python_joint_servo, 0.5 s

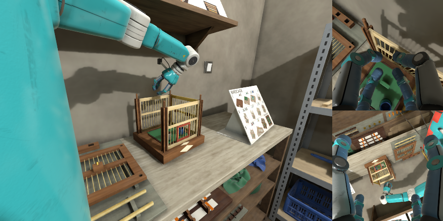R joints 61 63 -20 109 124 -97 -49, 370 -202 434, -15 62 -77, -39 68 62, 126, tips 0 -73 123, 72 0 123, 0 72 123, -72 0 123. L joints 85 62 -104 45 -99 101 80, 478 643 271, -42 56 -71, 24 83 51, 26, tips 0 20 123, 20 0 123, 0 -20 124, -20 0 123. Torso joints 516. Base. Head 55 16. Camera 132 77 356, 55 79 -28, 82 -57 0
right.servo_j([1.066, 1.092, -0.348, 1.905, 2.161, -1.686, -0.847])
right.gripper.move(0.126)
right.move_thumb(0.000, -0.073, 0.123)
right.move_index(0.072, 0.000, 0.123)
right.move_middle(0.000, 0.072, 0.123)
right.move_ring(-0.072, 0.000, 0.123)
left.servo_j([1.492, 1.077, -1.815, 0.787, -1.736, 1.754, 1.393])
left.gripper.move(0.026)
left.move_thumb(0.000, 0.020, 0.123)
left.move_index(0.020, 0.000, 0.123)
left.move_middle(0.000, -0.020, 0.124)
left.move_ring(-0.020, 0.000, 0.123)
torso.move(0.516)
base.move(0.000, 0.000, 0.000)
head.move(0.960, 0.281)

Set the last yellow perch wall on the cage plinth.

right.servo_j([1.065, 1.095, -0.344, 1.913, 2.164, -1.684, -0.843])
left.servo_j([1.495, 1.088, -1.814, 0.807, -1.736, 1.756, 1.401])
base.move(-0.136, -0.002, 0.013)
